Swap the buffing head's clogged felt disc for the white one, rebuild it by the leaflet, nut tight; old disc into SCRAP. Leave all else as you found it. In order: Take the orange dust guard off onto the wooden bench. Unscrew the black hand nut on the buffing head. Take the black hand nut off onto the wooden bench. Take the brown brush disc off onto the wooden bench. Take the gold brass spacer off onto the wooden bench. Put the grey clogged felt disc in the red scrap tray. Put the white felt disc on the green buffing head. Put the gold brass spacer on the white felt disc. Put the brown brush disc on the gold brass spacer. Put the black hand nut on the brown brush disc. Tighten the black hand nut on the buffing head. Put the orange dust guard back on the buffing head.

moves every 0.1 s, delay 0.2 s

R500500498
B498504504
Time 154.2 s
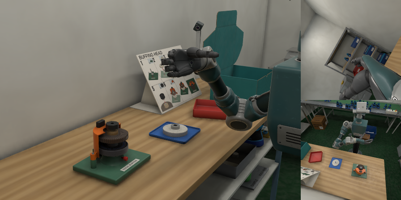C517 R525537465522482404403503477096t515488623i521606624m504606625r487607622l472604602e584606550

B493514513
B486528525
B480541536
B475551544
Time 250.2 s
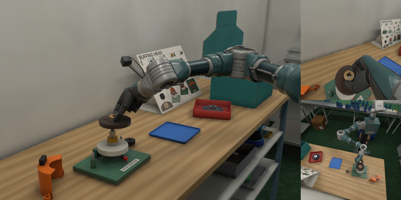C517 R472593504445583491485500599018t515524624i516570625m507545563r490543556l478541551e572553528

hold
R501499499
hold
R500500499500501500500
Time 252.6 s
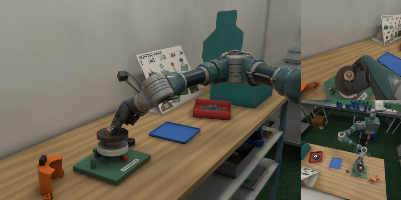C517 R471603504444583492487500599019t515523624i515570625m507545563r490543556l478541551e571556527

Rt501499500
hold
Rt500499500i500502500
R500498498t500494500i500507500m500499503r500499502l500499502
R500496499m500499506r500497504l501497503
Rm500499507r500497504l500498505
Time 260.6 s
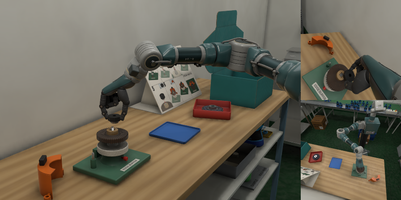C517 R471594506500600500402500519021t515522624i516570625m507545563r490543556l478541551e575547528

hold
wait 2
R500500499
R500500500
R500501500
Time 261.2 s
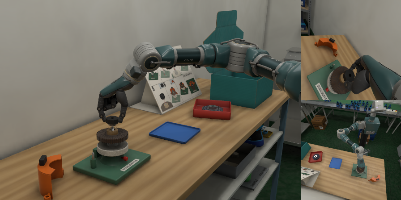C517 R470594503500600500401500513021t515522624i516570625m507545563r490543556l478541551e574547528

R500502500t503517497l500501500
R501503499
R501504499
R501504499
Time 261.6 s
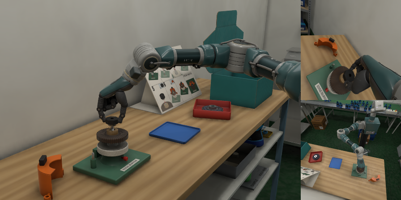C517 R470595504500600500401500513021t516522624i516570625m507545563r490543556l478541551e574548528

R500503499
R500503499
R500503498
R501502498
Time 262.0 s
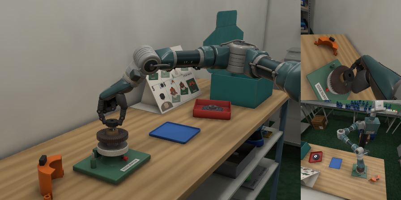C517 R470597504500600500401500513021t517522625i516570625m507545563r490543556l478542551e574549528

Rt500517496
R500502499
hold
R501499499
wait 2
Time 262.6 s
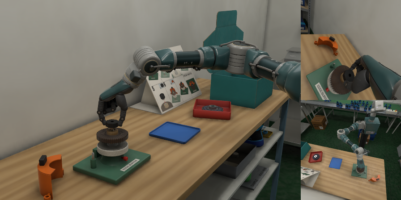C517 R470597504500600500401500513021t517522625i515570625m507545563r490543556l478542551e573549528

hold
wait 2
R500500499500518500500
R500500498500537499500
R500499498500546499500
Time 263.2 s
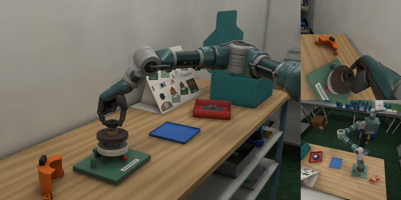C517 R470597504500600500401500514021t517522625i516570625m507545563r490543556l478542551e574549528

R500499498500547500500
R500499499500547500500
R500499498500547499500
R500499498500548499500
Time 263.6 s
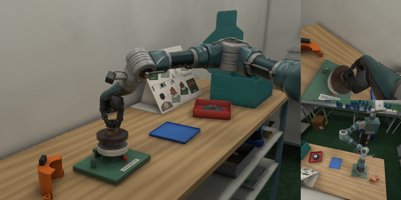C517 R470597504500600500436500576021t515522624i516570625m507545563r490543556l478542551e562545522

R500498498501548499500
R500498498500547499500e466497467
R500498498500544499500e470490466
R500495498500529499500e481487475
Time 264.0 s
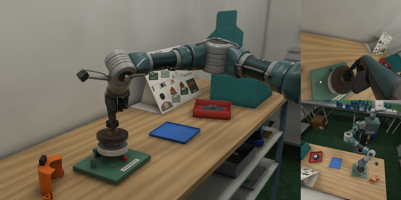C517 R470597504500600500497500600021t514522624i516570625m507545563r490543556l478542551e548545510

R500492498e492488487
hold
Rt505517496
hold
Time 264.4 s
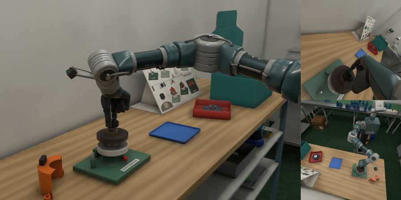C517 R470596504501600500523500597021t514522624i516570625m507545563r490543556l478542551e544541505

hold
R500496498
R500498498t503513497i501488497e499495497
Rt501504499i500496499
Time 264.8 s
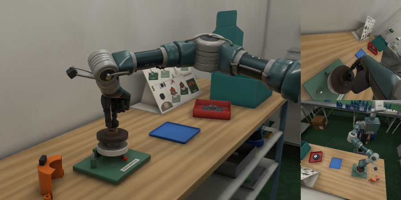C517 R470596504501600500522500597021t515522624i516570625m507545563r490543556l478542551e544540504

Rt500499500i500501500
R500498498t500498500
Rt500498500i500501500
Rt500497500i500502500
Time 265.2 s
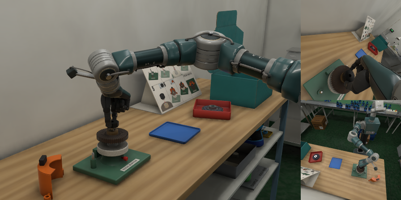C517 R470596504500600500522500597023t515521624i515572626m507545563r490543556l478542551e544539504

Rt500495500i500505500m500500502r500499501l500499501
Rt500491500i500510500m500499506r500499502
Rt500490500i500510500m500498507r500499505l501498505
Rm499499507r500497505l501499503
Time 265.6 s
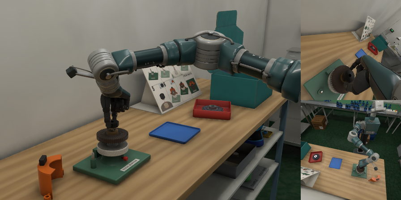C517 R470596503500600500522500597029t515516624i515577626m507545564r490543556l478541551e544539504

Rt501497500m499500505r500498506l501498503
Rr500499505l501499504
R501500497m500500502
R500502491r500500502l500501503e496497494
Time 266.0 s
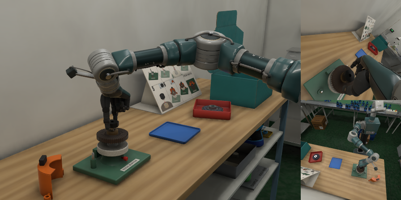C517 R470596503501600500522500597041t515508624i515585626m506543573r490540563l478539556e544539504

R500503484e494493490
R507502480l500500501e499489494
R515500480e502487498
R512500477e499491495
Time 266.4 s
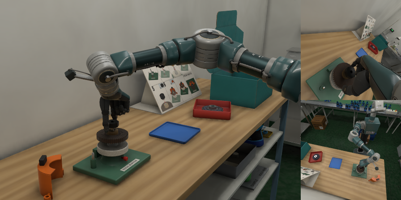C517 R470597500500600500522500597042t516508624i515587626m506543574r490540566l478539559e542537502

R501499474i500492500
R487500477i500491500
R476500485i502489500
R471500500i504490501
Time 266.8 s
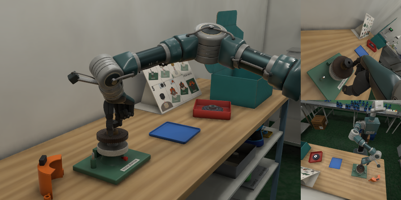C517 R473597491501600500523500597044t515508624i512591625m506543574r490540566l478539560e542534500

R474502515
R489501523i501503501
R504499524i500505500
R517498519i499507500
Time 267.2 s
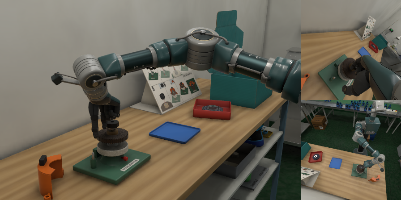C517 R462598492501600500523500597038t516508624i516579625m506543574r490540566l478539560e536536492

R525499511i498508500
R529499498i498509500
R526499485i497501499
R513499476i497498499
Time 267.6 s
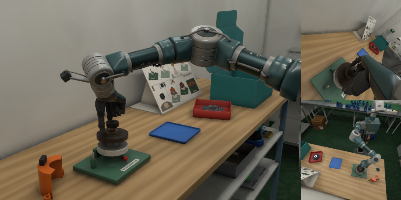C517 R468598499500600500522500598043t515508624i517589626m506543574r490540566l478539560e541535499

R499500474i497496500
R485501479i498495500
R477500487i501492501
R471500500i503490501
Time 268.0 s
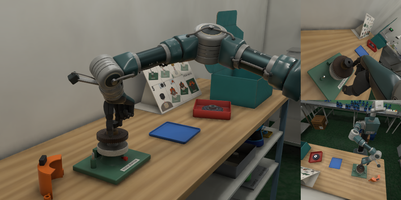C517 R473597491500600500523500597045t515508624i512593624m506543574r490540566l478539560e542534500

R471501514i503496501
R486503524
R503501527i501505500
R517498520i500505500
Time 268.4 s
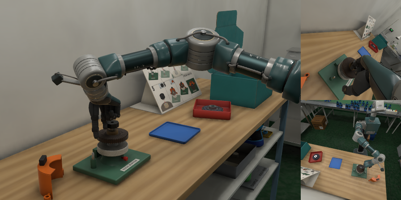C517 R462598491501600500523500597039t515508624i515580625m506543574r490540566l478539560e536537492

R526498511i499507500
R529499498i498508500
R526498485i496501499
R512499475i497497499
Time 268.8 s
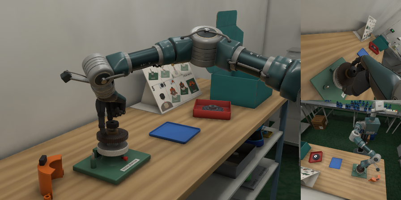C517 R470598499500600500522500598043t515508624i517590626m506543574r490540566l478539560e543535501

R498500474i498496500
R485501479i499495500
R477500487i502492501
R472500500i503491501
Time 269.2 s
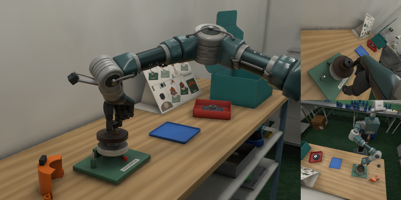C517 R473598491501600500523500597045t516508624i512592624m506543574r490540566l478539560e542534500

R472502515i503498501
R487503524
R502501526i501506500
R517497520i500505500
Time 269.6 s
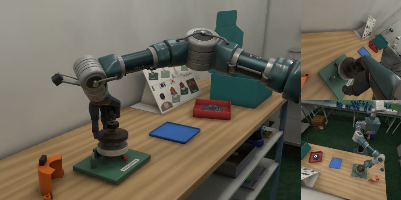C517 R462598492501600500523500597038t515508624i515580626m506543574r490540566l479539560e536537492

R526498511i499507500
R529499498i498507500
R525499485i496500499
R512499476i497497499
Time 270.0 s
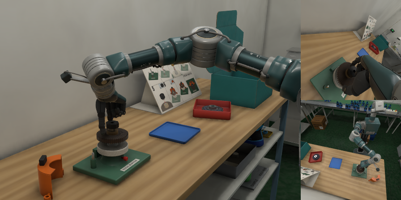C517 R470598499500600500522500598043t515508624i517590626m506543574r490540566l478539560e543535501

R499500474i498494500
R486500479i500495500
R477500487i502492501
R471500500i503490501
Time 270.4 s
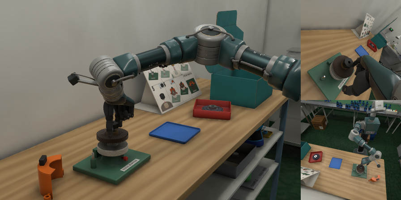C517 R473598491500600500523500597044t516508624i512592624m506543574r490540566l478539560e542535500

R471502514i503497501
R487503524i502503501
R503500526i501505500
R518497520i500506500
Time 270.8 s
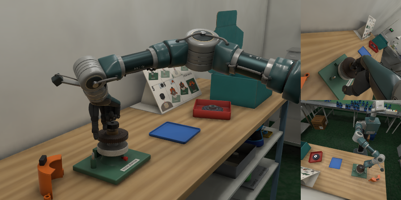C517 R462599492501600500523500597038t515508624i515580625m506543574r490540566l479539560e536537492

R526498511i499507500
R529499498i498508500
R525499485
R512499476i497497500
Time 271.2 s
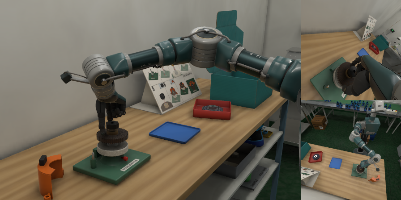C517 R468599499500600500522500598043t515508624i518589626m506543574r490540566l478539560e541536499

R499500473i497494500
R486500478i498494500
R477500486i501491500
R471500500i503491500
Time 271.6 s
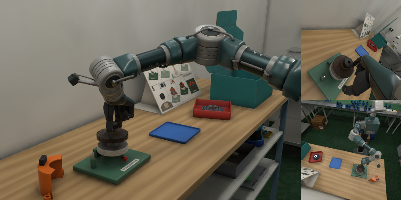C517 R473598491500600500523500597044t515508624i512592625m506543574r490540566l478539560e542535500

R472502515i502498500
R488502524i502503500
R503500526i501506501
R517498520i501506500
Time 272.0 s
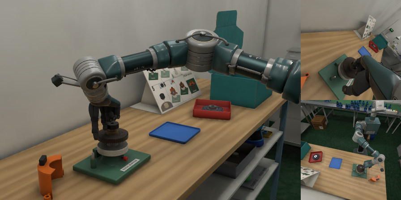C517 R462599492501600500523500597038t515508624i515579625m506543574r490540566l479539560e536538492

R525498511i499507500
R529499498i498508500e514492517
R526499485
R513499476i497497500
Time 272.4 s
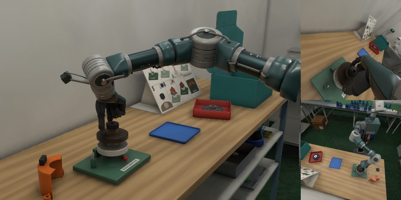C517 R470599499500600500522500598043t515508624i517590625m506543574r490540566l478539560e543535501

R499499474i497495500
R485500479i498493500
R477500486i501490501
R471499498i503487502
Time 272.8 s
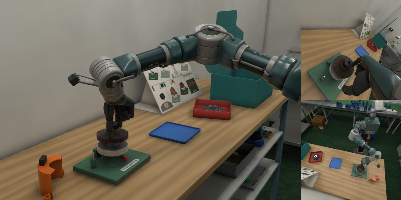C517 R473599491501600500523500597045t515508624i512594624m506543574r490540566l478539560e542534500

R468499509i504483502
R474503521i505487501
R493506530
R515499523i501503500
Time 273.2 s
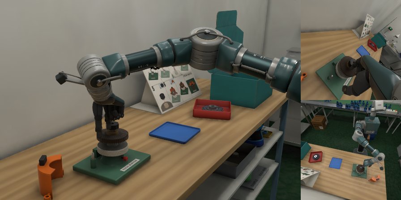C517 R464598491500600500524500597037t515508624i514578625m506543574r490540566l479539560e536537492

R526495512i499506500
R522496509i498509500
R517498511i494511500
R513499508i492509499
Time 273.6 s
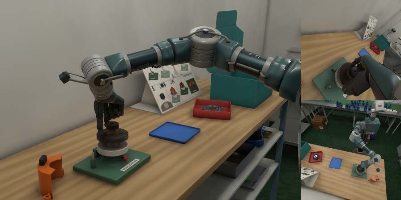C517 R466599499499600500521500598037t515508624i521578626m506543574r490540566l479539560e540536499

Ri497502499
R498501499i500499500
Ri501498500
hold
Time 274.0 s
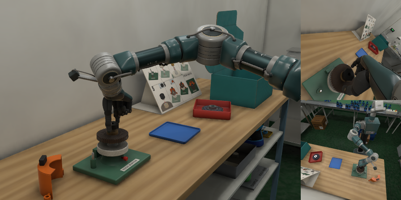C517 R471598503500600500522500598042t515508624i514587625m506543574r490540566l479539560e544535503

hold
R502499499500480501500t499504500i500495500
R501499499500460501500i500494500
R502498500500450501500t500504500
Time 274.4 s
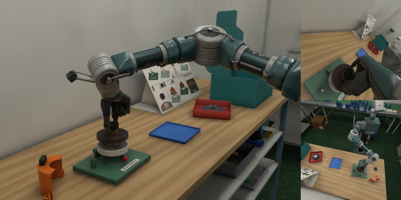C517 R470599502500600500513500599040t515509624i515584625m506543574r490540566l479539560e545535504

R501498500500449501500t500499500i500499500
R500499499500448501500t501508499i501491499m500500499r500500499l500500499e535500530
R500499498500448501500t500501500i500499500m500501500r500500501l501500500
R501498499500449501500t500505500i500496500r500501500
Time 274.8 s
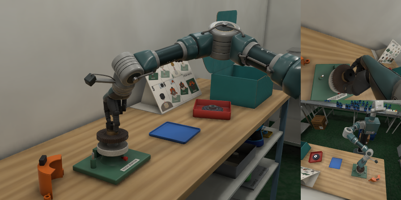C517 R470599503501600500444501583032t515513624i515578625m506543574r490540566l478539560e559533517

R501498499500452502500t500501500m500500501r500500501
R500498500500469502500t500504500i500496500
Rt500504500i500496500
Rt500504500
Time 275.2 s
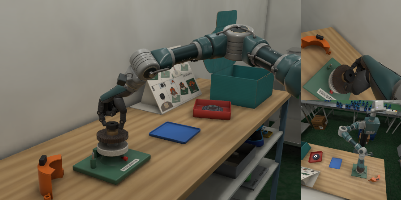C517 R470598504500600500406500535027t515517624i515574625m506544574r490540566l479539560e571536525

R500500498500500500500t500504500i500501500
Rt500501500
Rt501515497i502484497m500500499r500500498l500500499
Rt503530491i504469490m500500497r500500497l500500497
Rt504539485i505462484r500500497
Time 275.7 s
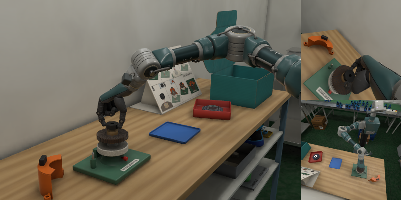C517 R470598503500600500406500533024t515520624i515574625m506543574r490540567l479539560e571537525

Rt504540484i506462483m500500497r500500497l501500497
R501499498t504541483i506461482m500500497r500500497
Rm500500497r500500497l501501498
Rm500500497r500500497l500500498
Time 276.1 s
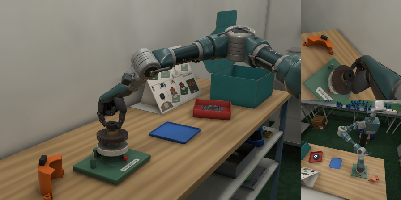C517 R470598504500600500406500533019t516523624i516571625m506543571r490540563l479539557e571537525

R501499499500501500500m500500497r500500497l500500498
R501500499500509500500
R501500499500518500500t504540483m500500497r500501498l500501498
R501500499500523500500
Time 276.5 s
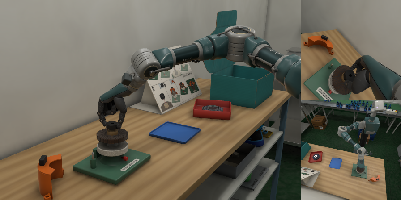C517 R470598503500600500406500533019t516523624i514571625m506543567r491540559l479539554e571537525

R501500500500524500500e485492489
R501500500501525499500t511540483m500501498r499501499l500501499
R502500501501525499500
R502500501500525499500t516540483m500501499r499501499l500501499
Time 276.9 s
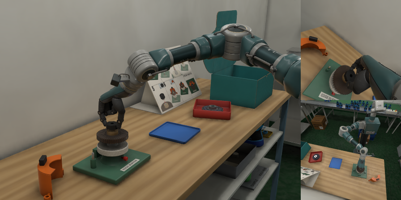C517 R469598503499600500419500558018t508524623i516570625m506543564r491540557l479540552e567534522

R502500501500524499500
R503500500500519499500t520540483r500502499
R503500500500514499500
R504500500500511499500t524540483
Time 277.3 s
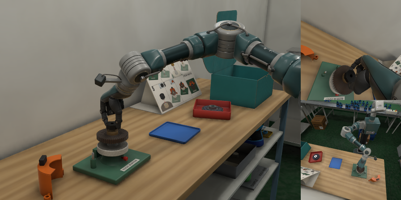C517 R469598503499600500442500581017t503525622i517569624m506545563r490541556l478541551e560533517

R502499498500498500500t526540482
hold
Rt527541482
hold
